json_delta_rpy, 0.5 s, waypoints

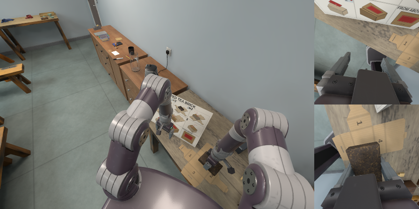R 370 -158 127, 0 0 -100, 89 -45 0, 75. L 428 164 168, 0 1 -100, -24 -97 0, 94. Base. Camera 15 32 933, 61 27 -75, 41 -91 0

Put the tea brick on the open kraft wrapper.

{"right": {"position": {"x": 6.9, "y": 29.1, "z": 0.3}, "rotation": {"roll": 0.4, "pitch": 0.2, "yaw": 1.9}, "grip": 0.71}, "left": {"position": {"x": 26.7, "y": -113.0, "z": -38.1}, "rotation": {"roll": -0.4, "pitch": -0.5, "yaw": -10.5}}, "base": {"forward": -0.1, "left": 0.0, "turn_left": 0.0}}
